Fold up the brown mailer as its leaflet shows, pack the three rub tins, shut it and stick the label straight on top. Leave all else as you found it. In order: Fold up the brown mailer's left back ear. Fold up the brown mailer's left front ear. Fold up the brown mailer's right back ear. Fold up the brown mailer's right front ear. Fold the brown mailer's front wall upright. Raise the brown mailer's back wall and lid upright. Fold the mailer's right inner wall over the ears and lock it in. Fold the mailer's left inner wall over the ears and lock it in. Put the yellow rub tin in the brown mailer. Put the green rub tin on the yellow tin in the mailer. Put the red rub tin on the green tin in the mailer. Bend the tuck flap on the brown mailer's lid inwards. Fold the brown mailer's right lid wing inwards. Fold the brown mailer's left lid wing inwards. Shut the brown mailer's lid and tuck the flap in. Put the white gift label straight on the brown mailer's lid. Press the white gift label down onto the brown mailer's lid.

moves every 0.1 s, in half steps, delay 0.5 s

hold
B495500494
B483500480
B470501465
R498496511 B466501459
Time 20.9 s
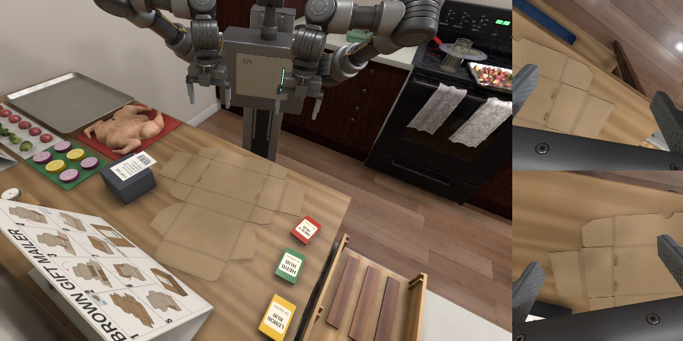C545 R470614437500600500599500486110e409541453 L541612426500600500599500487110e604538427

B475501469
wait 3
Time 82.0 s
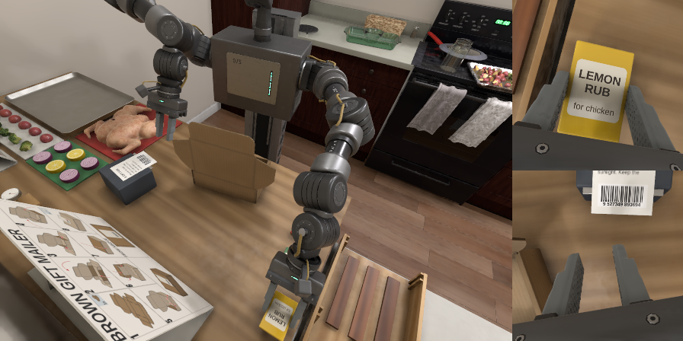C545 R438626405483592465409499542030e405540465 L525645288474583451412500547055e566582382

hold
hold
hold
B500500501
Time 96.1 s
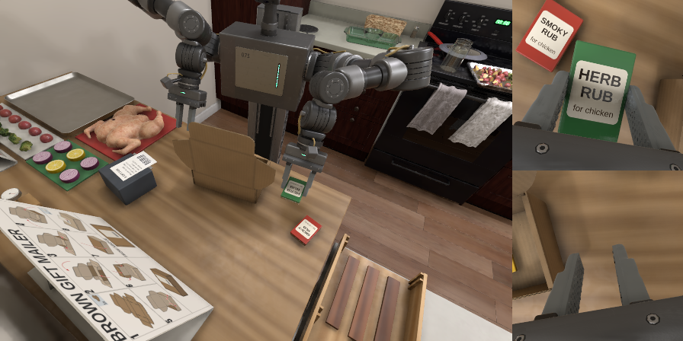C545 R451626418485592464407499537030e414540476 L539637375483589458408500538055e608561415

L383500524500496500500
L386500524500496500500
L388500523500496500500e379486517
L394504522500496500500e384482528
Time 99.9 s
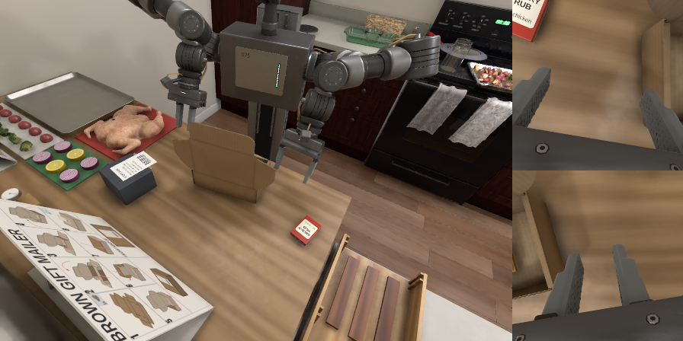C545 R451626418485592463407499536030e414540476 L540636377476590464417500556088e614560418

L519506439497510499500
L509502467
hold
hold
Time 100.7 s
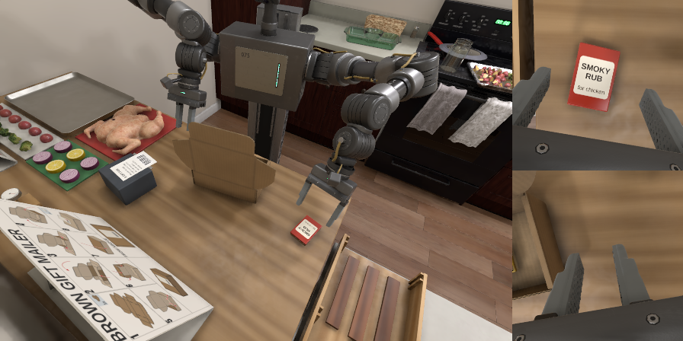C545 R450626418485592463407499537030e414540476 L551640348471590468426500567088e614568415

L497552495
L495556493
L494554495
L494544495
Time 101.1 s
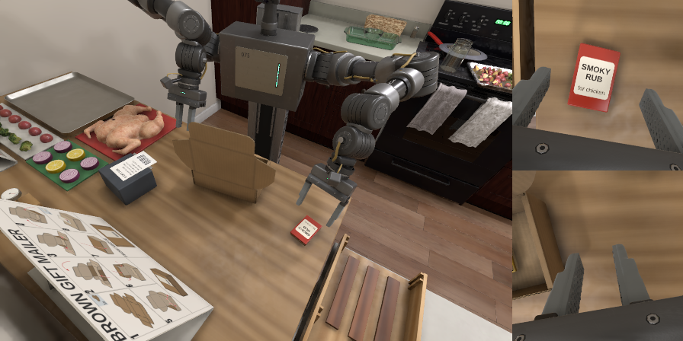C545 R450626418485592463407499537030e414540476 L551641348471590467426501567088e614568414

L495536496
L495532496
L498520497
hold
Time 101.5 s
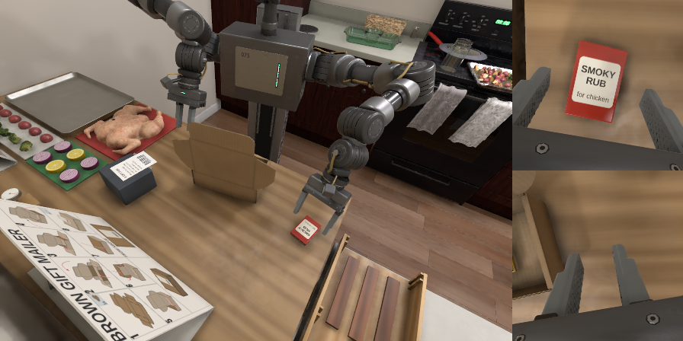C545 R450626418485592464407499537030e414540476 L550652347471590467426501567088e613574412

hold
L499500503501502502460
L498500501501502502460
L500500500500500500460
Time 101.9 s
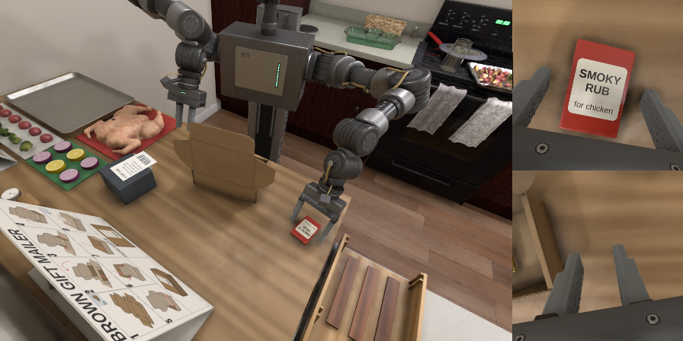C545 R450626418485592464407499537030e414540476 L549658346471590467426501567088e612578410

L500498500500500500460
L500498500500500500460
L500500500500500500460
L500496500500500500490
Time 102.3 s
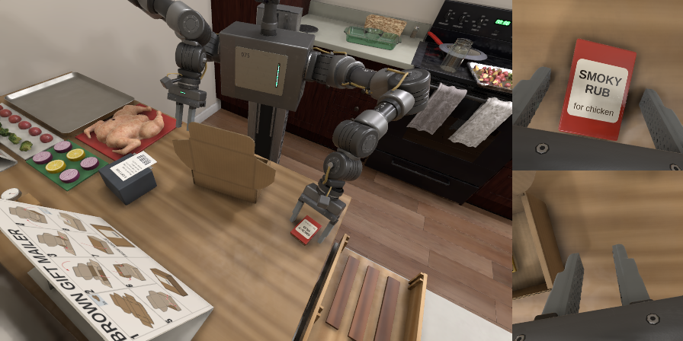C545 R450626418485592463407499537030e414540476 L549658346470590468427500568081e612578410

L500476500500500500490
L498454501500500500490
L498442501
L499446503
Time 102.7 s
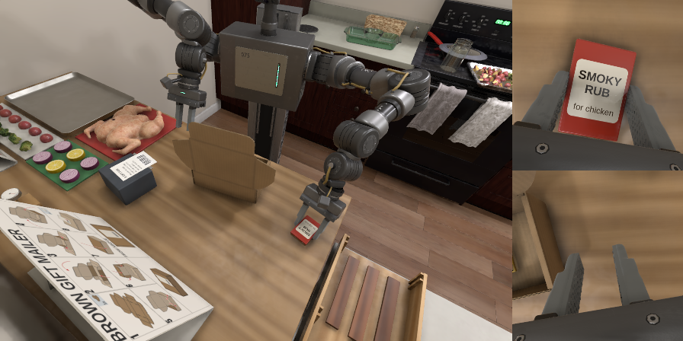C545 R450626418485592463407499537030e414540476 L549658346470590468426500568055e612578410

L500466500
L500486500
hold
hold
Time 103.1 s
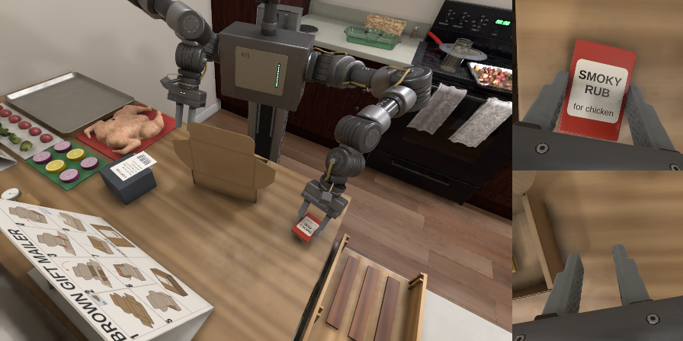C545 R450626418485592464407499537030e414540476 L549651346470590468426500568055e612574411

hold
hold
L496492519500496500500e505488507
L489486541500494500500e513480513
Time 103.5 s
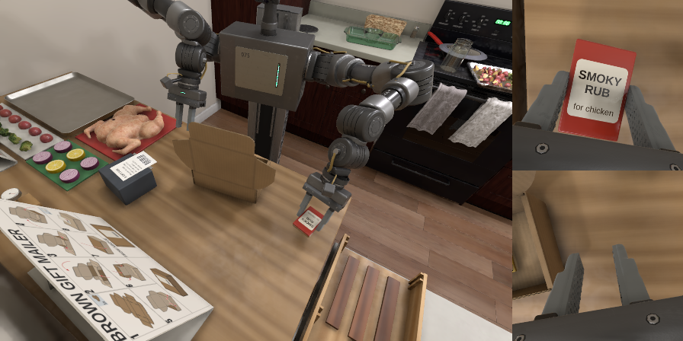C545 R450626418485592464407499537030e414540476 L549647346470590468426500568055e612572412

L482474570500490500500
L479468590500488500500
L475464599500486500500
L475468602500486500500
L472470601502486499500e492458517
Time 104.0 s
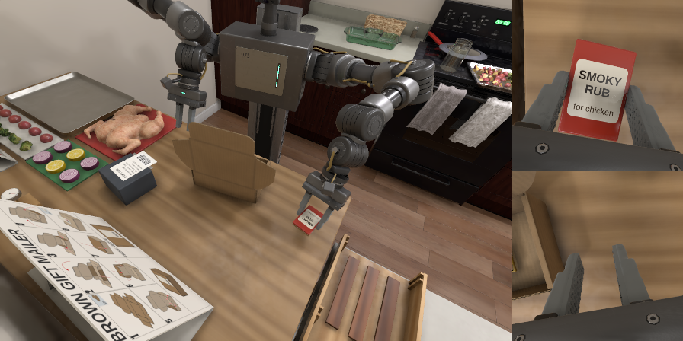C545 R450626418485592464407499537030e414540476 L548646350471590467425500566055e614570413

L467474597502486499500e475454512
L443484573502486499500e440458497
L415494546500484500500e404466483
L394502529502484499500e379470478
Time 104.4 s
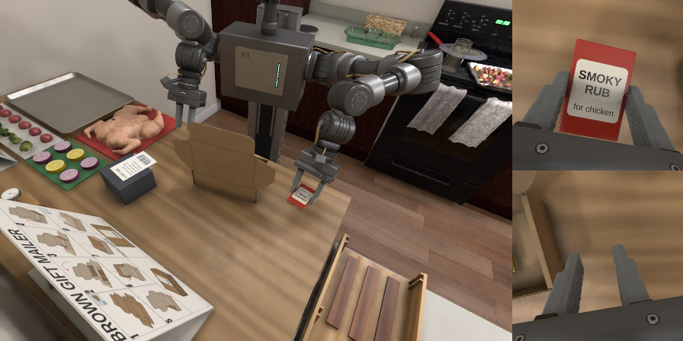C545 R450626418485592464407499537030e414540476 L543639368474590464419500559055e617565417

L389500522500484500500e372476483
L391500521500486500500e373480492
L394498522498486501500
L394500522500486500500
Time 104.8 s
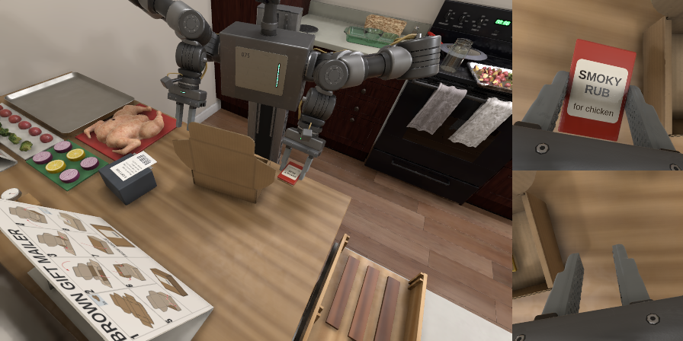C545 R451626418485592463407499537030e414540476 L530636384478590461413500549055e606556417

L396502522500484500500
L409516519500486500500
L425530515498490501500
L458546509
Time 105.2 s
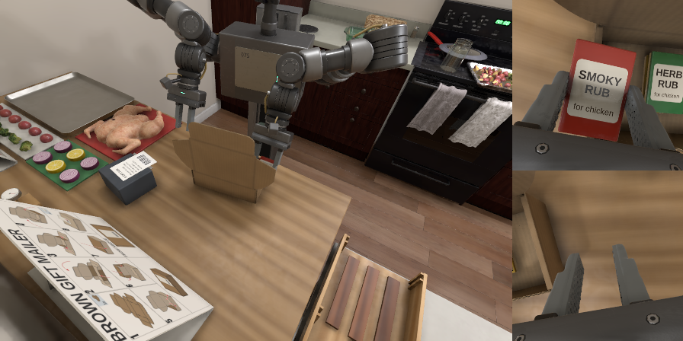C545 R450626418485592464407499537030e414540476 L511636387482590460409500541055e581552415

L483550504501498502500
L500544500e489522491
L502530499
L501514502
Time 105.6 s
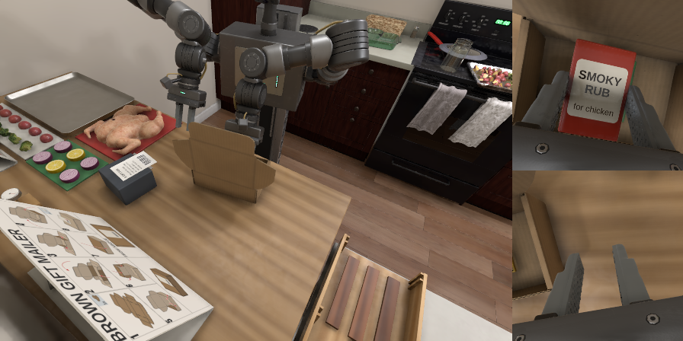C545 R450626418485592463407499537030e414540476 L493639391486590459405501533055e559554416

L499506503498500501517
L500500500
hold
hold
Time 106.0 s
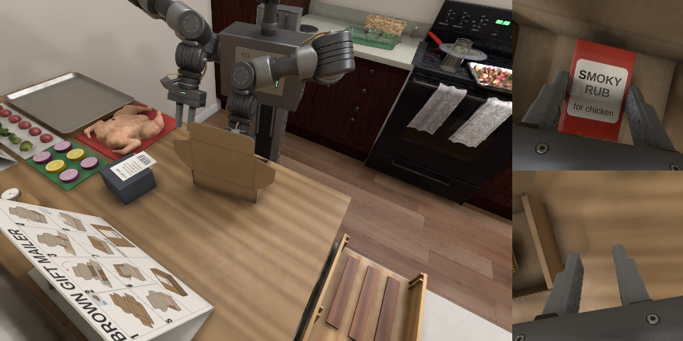C545 R450626418485592464407499537030e414540476 L491648391486590459405500532055e555559414

hold
hold
R502482496504508492504 L500482500
R505462489508516483500 L503462501500500500462
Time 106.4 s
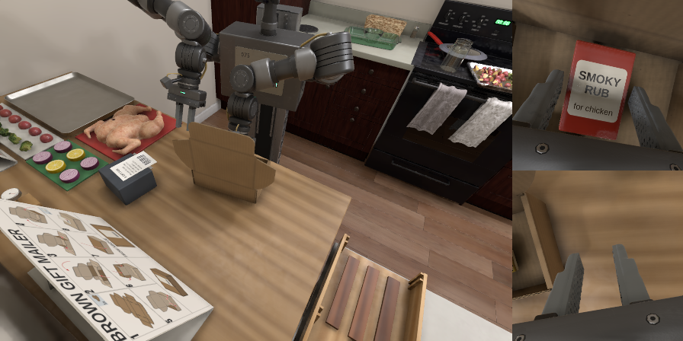C545 R450626418485592464407499537030e414540476 L491648391486590458405500532072e555559414

R506436481512526472500 L513442498
R509420477515530465500 L528438495
R512408472517534462500 L556456486497500499500
R514406471517536462500e516484509 L581486481497500499500
R514408471517538462500e530474509 L594506477
R514410471517536462500e533478502 L590508480498500501500
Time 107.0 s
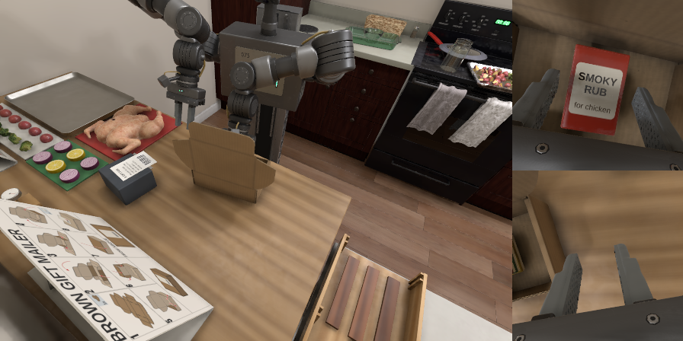C545 R451621417489594468410505543034e413539478 L491644391486590458405500532068e557556415

R513416469519536460500e532488490 L574504484497500502500
R511430470519536460500e529498483 L551502490
R510450469519538460500e516508482 L524502493
R509470467517538462500 L508502497
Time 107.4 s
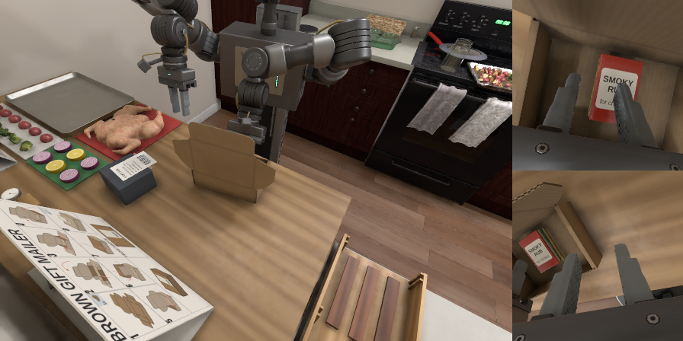C545 R453604412508598480426520564034e415536480 L503637389486589457405500532034e571553415

R509488467517538462500 L500500500
R509498467517536462500
R509502467518536459500
R511504466518536459500
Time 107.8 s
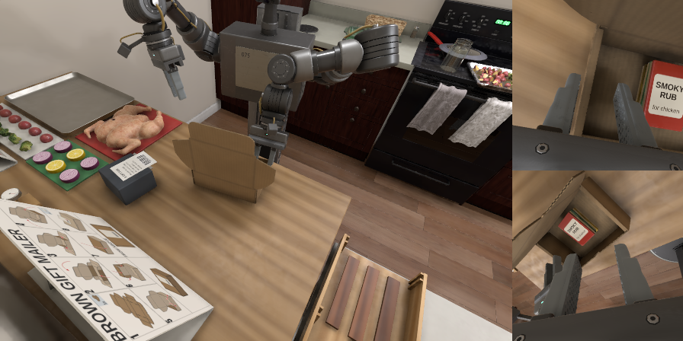C545 R456588406530595487451527583034e421535477 L516638386485588456405499532034e583554414

R511504466518538459500
R511504466517536462500
R508514466517536462500
R508524466516534463500
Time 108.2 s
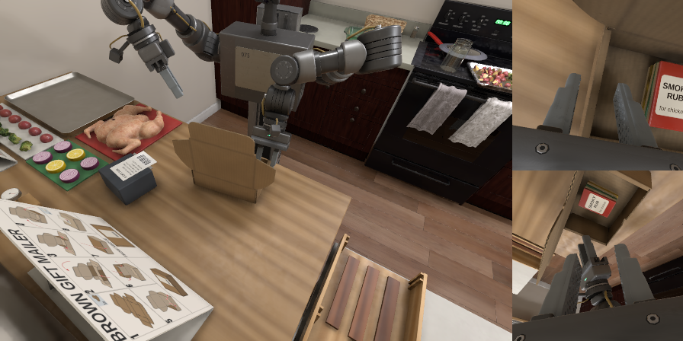C545 R458585399551585488481525595034e416543471 L517638385485588456405500532034e583554414

R505530472515530468500
R503526479510522476500
R502514489505512487500
R502504496
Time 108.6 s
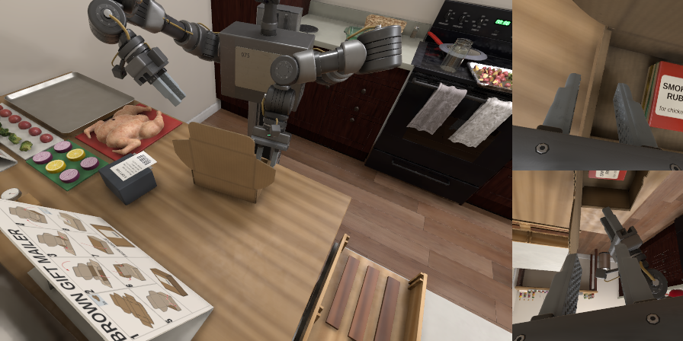C545 R460587391570569482514511598034e406557467 L517638385485588456405500532034e583554414

hold
hold
hold
hold
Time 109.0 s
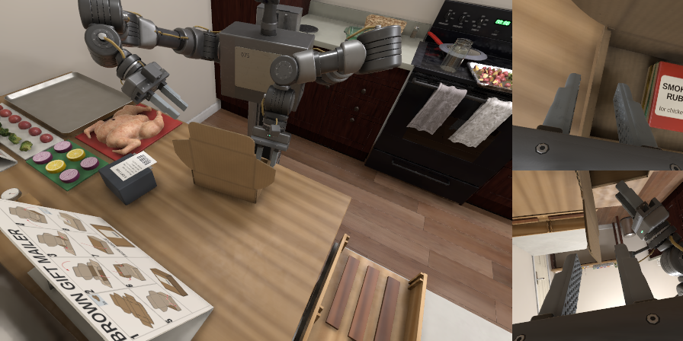C545 R461592387577558475530500595034e398571466 L516638385485588456405500532034e583554414

R515514494 L500514500
R531526486503500501500 L501528502
R546538478506500498500 L503544501
R547538473506500498500 L503550501499500498466
R541534479503500498500 L503546501e488522489
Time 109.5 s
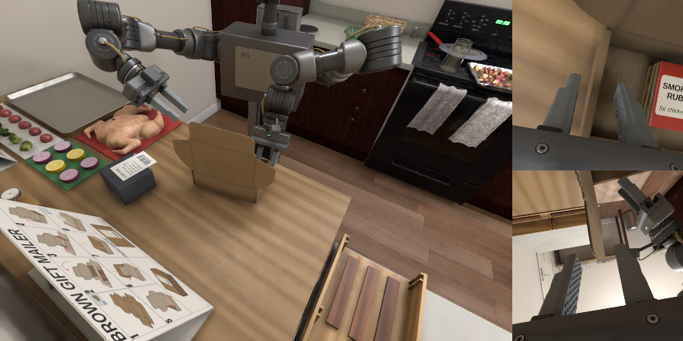C545 R461592387578557475531500595034e398571466 L517638385485588456405500532034e583554414

R530524487502500499466 L499534503
R515510497 L498516501
hold
hold
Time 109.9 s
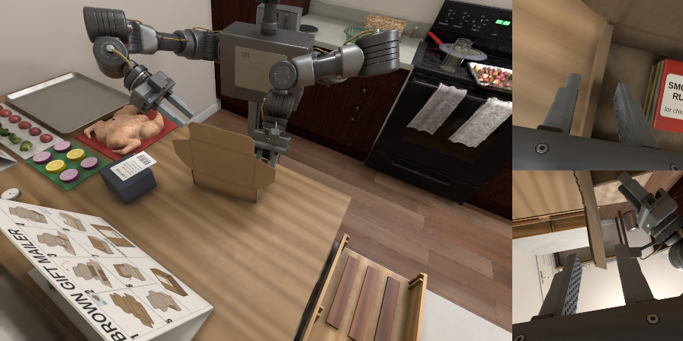C545 R468598383578558476531497595034e402575461 L517645385485588455405500531033e582558411

hold
hold
R500502500498500501500
R501502502489500505500
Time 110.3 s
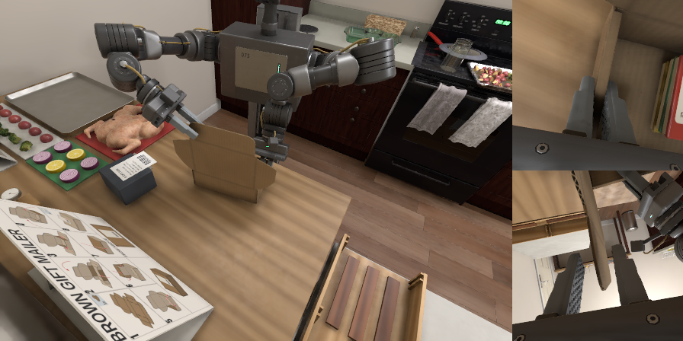C545 R472601382579557477531496595014e405577459 L517649385486588455405501532009e580560411

R502504506478500507500
R502504511463498513500
R503506512452498515500e446526534
R505508514445498518500e443524541
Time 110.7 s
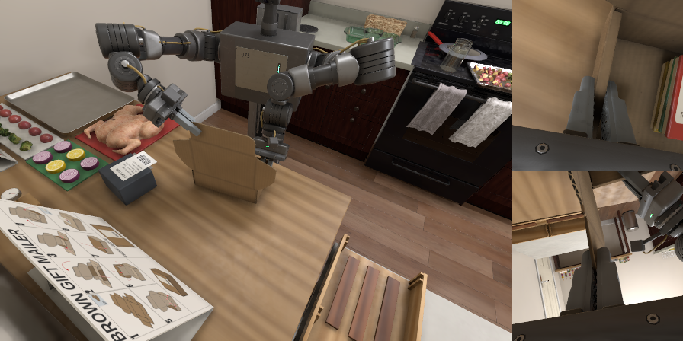C545 R472601382578557476532496595002e404578459 L517649385486588455405501532009e580560411

R505508514445500518500e452530535
R502510511443500519500e456532535
R502512506443500519500
R501514504443498519500
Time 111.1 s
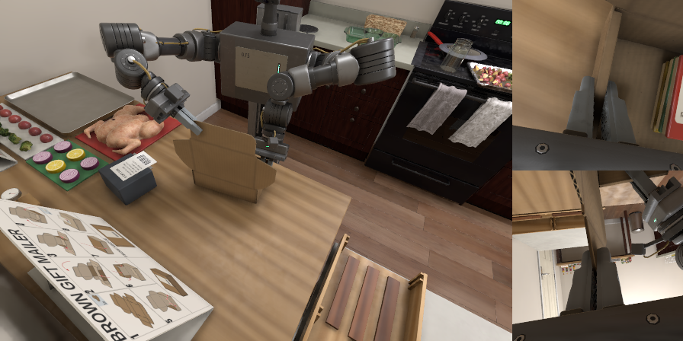C545 R473601383575557466531515594002e396582464 L517649385485588455405501532009e580560410

R499514503443498519500
R498516501443500519500
R500516500443500519500
R500518500443500519500
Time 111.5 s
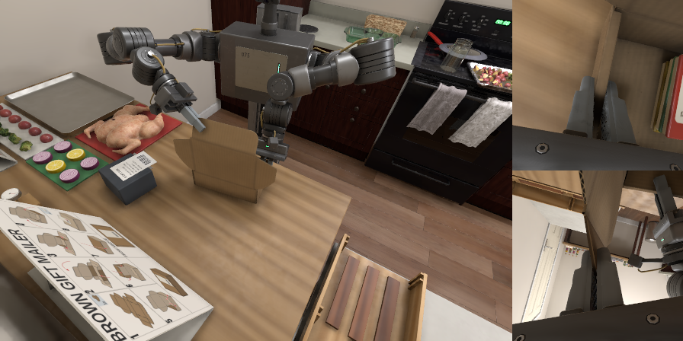C545 R474602386567547443526556578002e388587470 L517649386486588455405501531009e580560411

R499518498445500518500
R501518497445500518500
R499518496445500518500e496578515
R501518494445500518500
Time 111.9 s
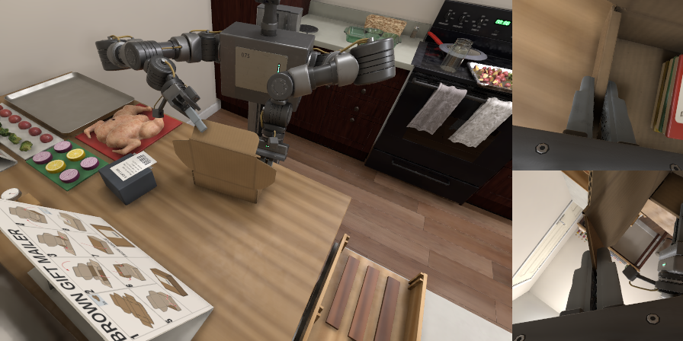C545 R474604387563533430518582555002e382596475 L517649386486588455405501531009e580560411

R500518493443500519500
R500518493443500519500
R499518491443502519500
R499516491445502518500
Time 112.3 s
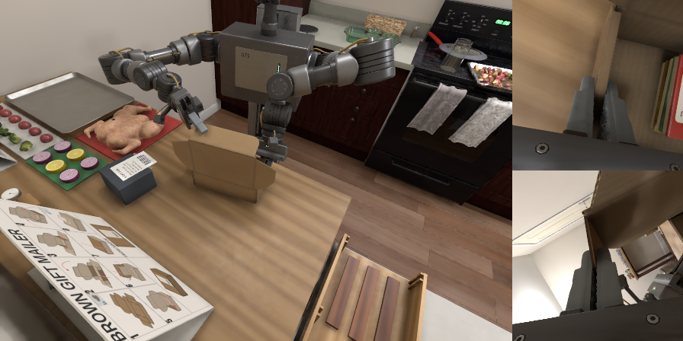C545 R474607388560512421507598520002e380611478 L517649386486588455405500531009e580560411

R499516491446502517500
R499512491457502515500e519536496
R500500500498500501516 L498500501500500500500
R499500498
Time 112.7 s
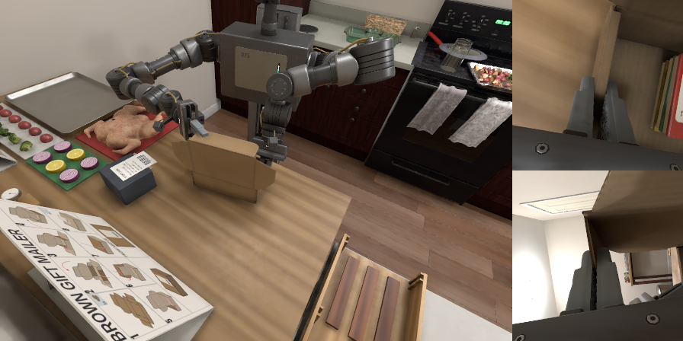C545 R474610388561489421494598482002e382627481 L517649386486588455405500531009e580560411

hold
L499500498
hold
hold
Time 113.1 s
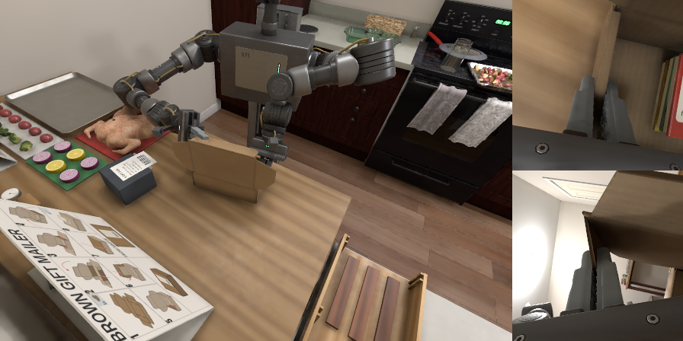C545 R474612387562478425488592463002e384632481 L517649386485588455405500531009e580560411

Re495480496
Re492460491
Re491446487
Re493442486
Re496440483
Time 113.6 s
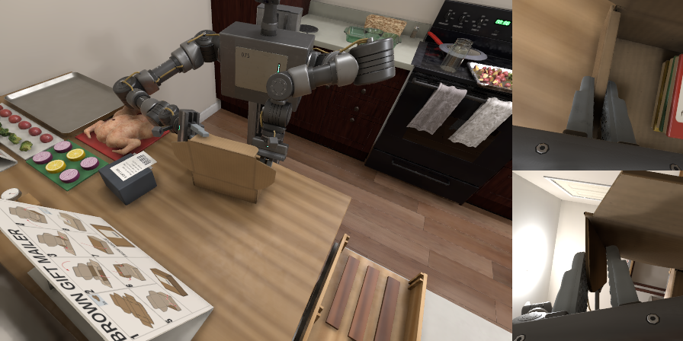C545 R474612387562477425488592462018e384632481 L517649386485588455405500531009e580560411

Re499442484
Re504442481
Re505444482
Re508454483
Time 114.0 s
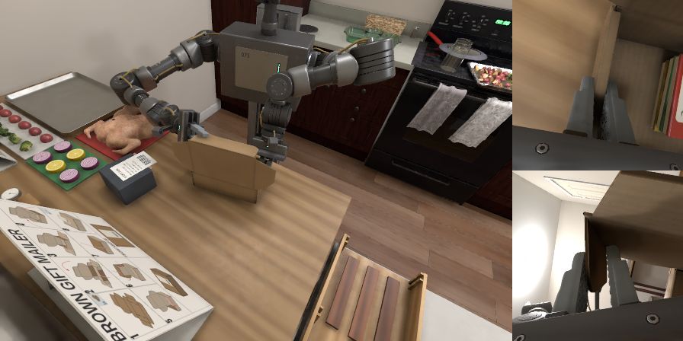C545 R474612387562477425488592462018e382623479 L516649385485588455405500531009e580560410

hold
hold
hold
R486506519502500499500
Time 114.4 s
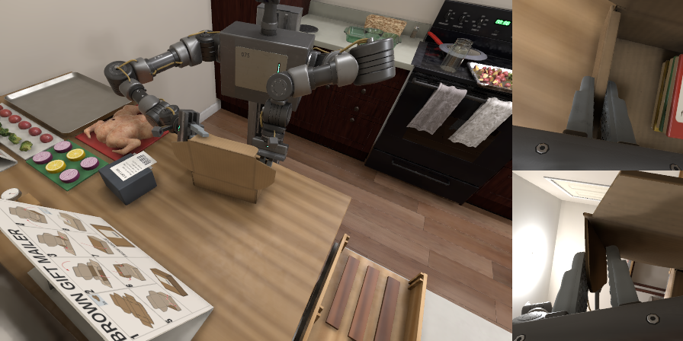C545 R474612387562477425488592462018e382611475 L516649385485588455405500531009e580560410

R473508538508500497500
R457504558526500492500
R455496565540500492500
R453506549539498507500
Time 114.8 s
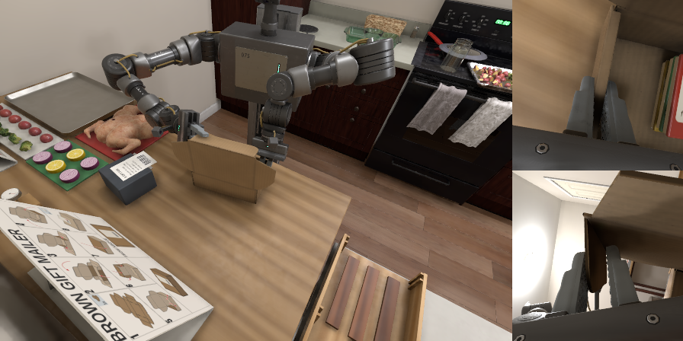C545 R474612387562477425488592462018e383608474 L516649385485588455405500531009e580560411

R455526523530496526500e469426557
R455542502518492541500e486430536
R456548492513492547482e494438523
R453550488509490549500e498444516
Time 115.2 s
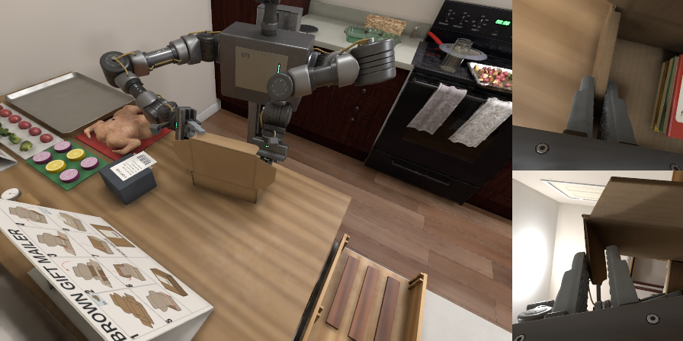C545 R468613395561484423491596473018e375604485 L516649385485588455405500531009e580560411

R453550488509492549500
R450548481509492549500
R455546470507492546500
R465534442505494533500
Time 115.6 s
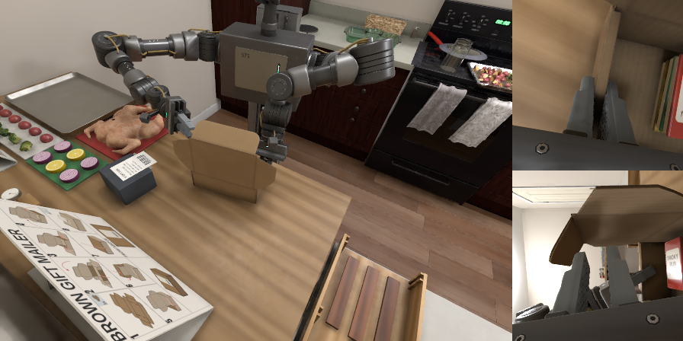C545 R459618399564509424474596490018e371591493 L516649385485588455405500531009e580560411

R482520420e537488441
R513508433
R536502468
R542498515500500500500
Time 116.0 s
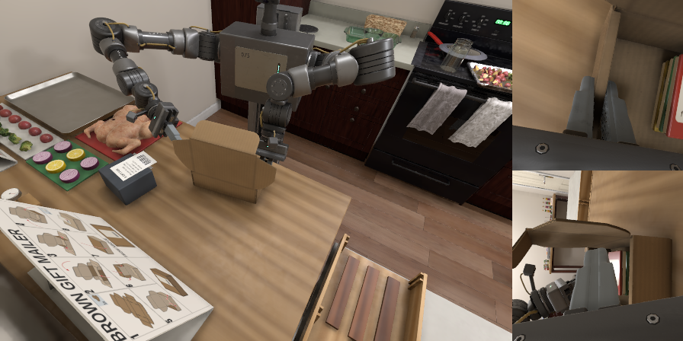C545 R449629395560537429441581492000e372582493 L516649385485588455405500531009e580560410

R535496544
R535496558
R546496553
R561496536e513488487
